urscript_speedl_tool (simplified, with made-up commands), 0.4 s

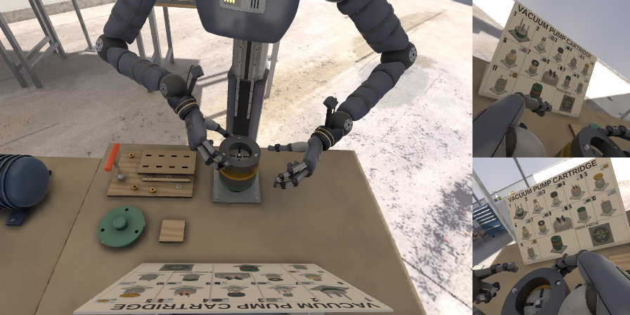R 12 497 469, 85 52 -13, -17 2 -99, 89, tips 7 -5 123, 20 101 124, 3 98 125, -10 43 56, -22 41 51. L 134 511 435, -94 33 -5, -5 2 100, 96, tips 15 12 123, 23 -105 125, 6 -106 126, -10 -41 65, -21 -39 59. Base. Camera 1490, 5 75 66, 100 -6 0

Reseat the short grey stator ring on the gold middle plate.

right: speedl(in_tool([0.000, 0.000, 0.000, 0.00, 0.00, 0.00]), a=5)
right: rq_move(57)
right: set_thumb([0.000, 0.000, 0.000])
right: set_index([0.000, 0.000, 0.000])
right: set_middle([0.000, 0.000, 0.000])
right: set_ring([0.000, 0.000, 0.000])
right: set_little([0.000, 0.000, 0.000])
left: speedl(in_tool([-0.029, -0.049, 0.022, 0.26, 0.25, -0.13]), a=5)
left: rq_move(0)
left: set_thumb([0.000, 0.000, 0.000])
left: set_index([0.000, 0.000, 0.000])
left: set_middle([0.002, 0.000, 0.000])
left: set_ring([0.000, 0.003, 0.002])
left: set_little([0.000, 0.000, 0.000])
set_base([0.000, 0.000, 0.000])
